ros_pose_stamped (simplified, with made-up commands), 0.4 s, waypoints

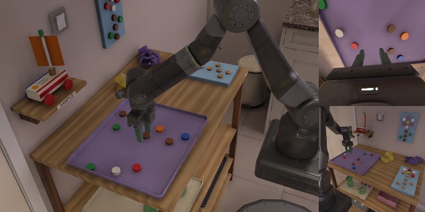R 548 223 945, 0 -1 -100, -3 -100 1, 44. Base. Camera 60 966 1750, 39 -69 -61, -89 -45 -6
pose: {position: {x: 0.5478, y: 0.2226, z: 0.9448}, orientation: {x: 1.000, y: -0.014, z: -0.001, w: 0.005}}
gripper: {position: 0.0441}
base: {forward: 0.0000, left: 0.0000, turn_left: 0.000}

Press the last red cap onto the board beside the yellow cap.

pose: {position: {x: 0.5429, y: 0.2986, z: 0.9148}, orientation: {x: 1.000, y: -0.019, z: -0.003, w: 0.001}}
base: {forward: -0.0004, left: -0.0001, turn_left: 0.000}
